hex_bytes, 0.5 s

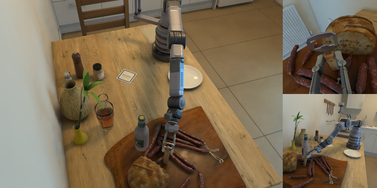R 109 909 504, -21 41 -89, -97 0 23, 20. Camera 1033, 0 75 66, 100 0 0

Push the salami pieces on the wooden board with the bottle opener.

84A7B56D482E6EF7E8FFF
